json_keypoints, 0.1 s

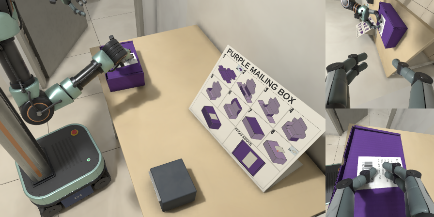R 441 -146 895, 34 63 -70, 94 -24 23, 14, tips 0 -15 144, 12 14 145, -12 18 146. L 413 180 995, 39 -87 -31, -4 33 -94, 53, tips 0 35 146, 12 -34 146, -12 -34 147. Base. Camera 103 -1015 1623, 35 55 -76, 84 -54 -1
{"right": {"points": [401.1, -221.6, 978.7, 425.5, -141.4, 891.2, 457.3, -149.6, 899.1], "thumb": [0.0, -15.2, 143.7], "index": [11.5, 13.9, 145.4], "middle": [-11.5, 17.5, 146.0]}, "left": {"points": [366.8, 283.6, 1032.9, 412.0, 191.4, 961.0, 414.8, 167.8, 1029.5], "thumb": [0.0, 35.4, 145.7], "index": [11.5, -34.0, 146.4], "middle": [-11.5, -34.4, 146.6]}, "base": [0.0, 0.0, 0.000]}

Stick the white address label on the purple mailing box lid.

{"right": {"points": [401.3, -221.5, 992.1, 428.9, -142.3, 905.3, 453.1, -148.4, 911.2], "thumb": [0.0, -13.7, 143.7], "index": [11.5, 13.3, 145.4], "middle": [-11.5, 13.7, 145.4]}, "left": {"points": [367.8, 283.5, 1032.7, 413.0, 191.3, 960.9, 415.7, 167.9, 1028.9], "index": [11.5, -33.8, 146.4], "middle": [-11.5, -34.5, 146.2]}}
